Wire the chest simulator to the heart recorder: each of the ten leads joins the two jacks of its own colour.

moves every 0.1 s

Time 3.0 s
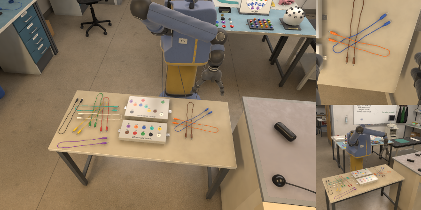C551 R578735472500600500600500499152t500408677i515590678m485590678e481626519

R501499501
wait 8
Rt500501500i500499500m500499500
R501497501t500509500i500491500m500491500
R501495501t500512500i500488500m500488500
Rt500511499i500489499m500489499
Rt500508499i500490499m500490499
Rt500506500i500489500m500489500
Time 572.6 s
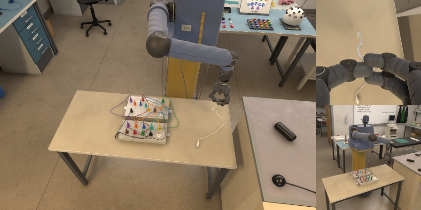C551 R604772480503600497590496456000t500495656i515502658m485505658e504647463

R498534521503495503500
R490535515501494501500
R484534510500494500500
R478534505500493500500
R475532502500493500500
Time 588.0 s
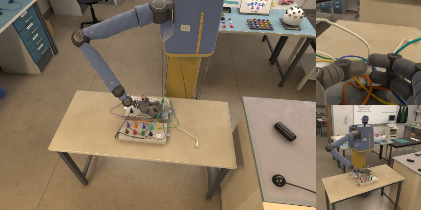C551 R511796479595528489490496401002t500487658i515510658m485512660e374695554

hold
R497500501500500500500
R494501502500500501500
R492502502
R491503502500500501500
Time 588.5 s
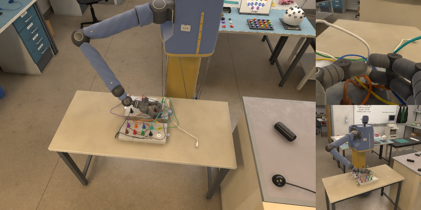C551 R510796480595529489490496401002t500487659i515510658m485512662e374694555

R492505501t500524482i500482490m500477485
R494507501
R495509501
R495508501
hold
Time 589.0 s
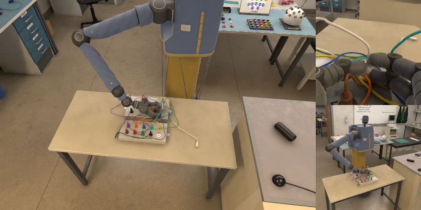C551 R509798480595529489489496401002t500486660i515510659m485512663e374695555

R496505501501500501500
Rt500526480i500481489m500476483
hold
Rt500525480i500482489m500476484
R499501501t500519486i500488493m500483488
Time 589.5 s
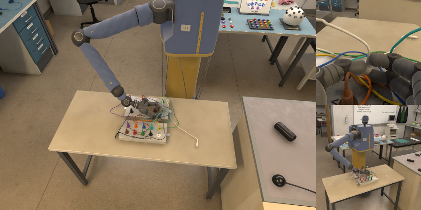C551 R508798480595530488489497401002t500486660i515509659m485512663e374695555

R501499501t500505494i500500498m500496494
R501498501t500495498i500508501m500505497
Rt500493498i500510501m500506497
Rt500492500i500510502m500507499
Rt500494501i500504501m500506500
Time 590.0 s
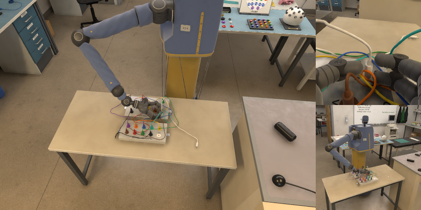C551 R509798480595531489489497401017t500479658i515520660m485519660e374695556

R498497500
R494494501i500499500
R491489502
R491482502
R496468500t500502500m500499500e494485512
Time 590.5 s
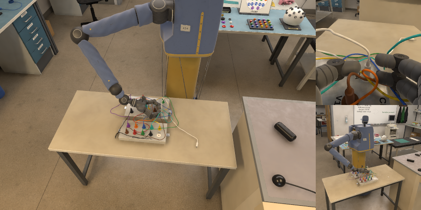C551 R505794480595530489489497401021t500477659i515519660m485521660e372692560

R504457496498499502500m500498500
R520456483491496510500t500502499e499487498
R536462471483492520500t500503498i500497499m500498499e507488474
R547476463477488529500t500507497i500494498m500496498e518489446
R548488461475485533500t500508496i500493497m500494497e527494432
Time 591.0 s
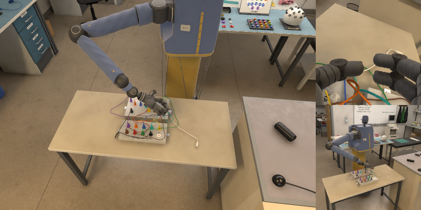C551 R520776467583555489507470405011t500483657i515515659m485517658e374684551

R543495465478484531500t500498501i500502500m500500501e533502430
R536496471483484527500i500505502e537504433
R533496474485485525500t500495503i500505502e541495433
R532496476488485523500
R531497477490485522500
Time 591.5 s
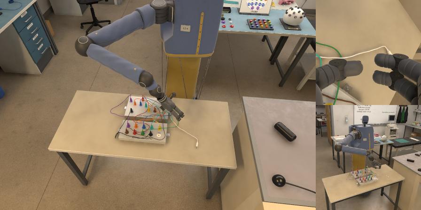C551 R537776452554583488550457425016t500480658i515518660m485518660e394682515

R530498478491484522500
R529499479492484521500
R528501479494485521500
R527502480495485520500e568473449
R527503480496484520500
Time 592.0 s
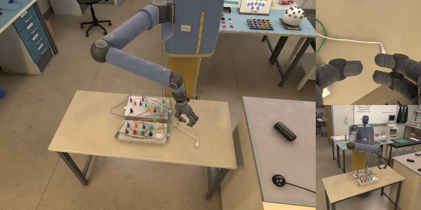C551 R550776440525596488582473450016t500480659i515519660m485518660e426670485

R527507480496485519500
R528516480498485518500
R528520479499486517500
R528526479499488515500
R527537479499492510500e562514481
